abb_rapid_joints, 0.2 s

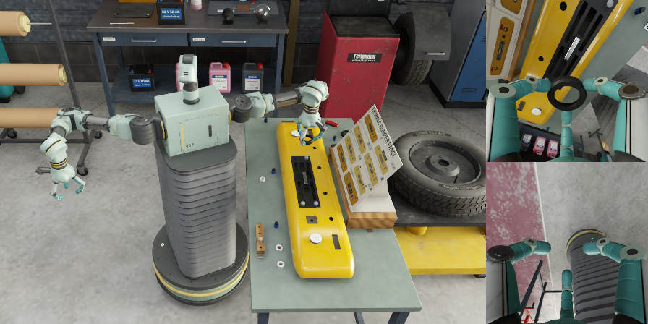R joints 99 137 -86 128 -135 128 -2, 60 -560 128, 0 0 -100, -61 79 0, 54, tips 0 -35 136, 30 17 136, -30 17 136. L joints 70 90 -34 127 -140 163 -82, 258 437 264, 0 0 -100, 62 -78 0, 53, tips 0 35 140, 30 -17 137, -29 -18 137. Torso joints 322. Base. Camera 1492 -407 1382, -70 31 -65, 39 92 2
T_ROB_R: MoveAbsJ [98.9,136.9,-85.9,128.3,-134.6,127.8,-2.1], vmax, fine, tool0;
T_ROB_R: g_MoveTo 54.1;
T_ROB_R: Set_thumb [0.0,-35.3,136.2];
T_ROB_R: Set_index [30.4,17.2,135.8];
T_ROB_R: Set_middle [-30.2,17.3,135.6];
T_ROB_L: MoveAbsJ [70.5,90.0,-34.4,127.3,-139.6,163.2,-81.9], vmax, fine, tool0;
T_ROB_L: g_MoveTo 53.1;
T_ROB_L: Set_thumb [0.0,35.1,139.8];
T_ROB_L: Set_index [29.8,-17.1,137.1];
T_ROB_L: Set_middle [-29.4,-17.5,136.7];
Set_torso [322.1];
Set_base [0.0,0.0,0.0];

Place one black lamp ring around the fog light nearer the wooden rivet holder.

T_ROB_R: g_MoveTo 54.5;
T_ROB_R: Set_thumb [0.0,-36.0,136.2];
T_ROB_R: Set_index [30.4,16.7,136.0];
T_ROB_R: Set_middle [-30.6,16.8,135.7];
T_ROB_L: MoveAbsJ [78.0,88.0,-41.0,127.2,-141.2,165.0,-81.7], vmax, fine, tool0;
T_ROB_L: g_MoveTo 38.2;
T_ROB_L: Set_thumb [0.0,26.7,136.6];
T_ROB_L: Set_index [19.9,-11.8,134.0];
T_ROB_L: Set_middle [-21.4,-11.5,134.7];
